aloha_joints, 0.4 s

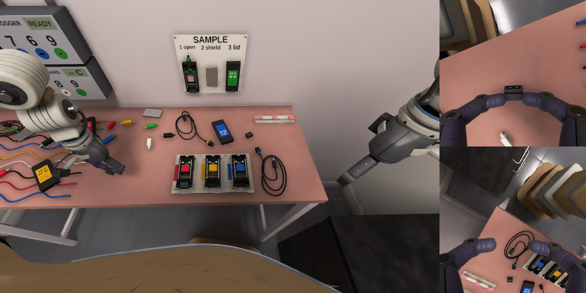R joints 134 35 -111 131 -71 30 55, 291 -231 207, 0 0 -100, -64 77 0, 42, tips 0 -30 131, 0 29 131. L joints 110 64 -120 128 -74 -2 54, 284 375 56, 1 0 -100, 14 99 0, 20, tips 0 20 130, 0 -16 130. Torso joints 604. Base. Head 9 54. Camera 87 13 527, 58 9 -81, 16 -99 0
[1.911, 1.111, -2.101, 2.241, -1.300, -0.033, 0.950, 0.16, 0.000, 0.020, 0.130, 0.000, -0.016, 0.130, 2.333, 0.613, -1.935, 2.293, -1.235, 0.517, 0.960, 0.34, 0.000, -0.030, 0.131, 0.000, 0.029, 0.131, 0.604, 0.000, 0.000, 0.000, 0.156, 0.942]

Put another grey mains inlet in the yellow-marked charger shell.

[1.869, 0.749, -2.015, 2.300, -1.246, -0.004, 1.461, 0.04, 0.000, 0.015, 0.128, 0.000, -0.008, 0.127, 2.335, 0.614, -1.933, 2.294, -1.235, 0.520, 0.961, 0.34, 0.000, -0.030, 0.131, 0.000, 0.029, 0.131, 0.604, 0.000, 0.000, 0.000, 0.156, 0.942]
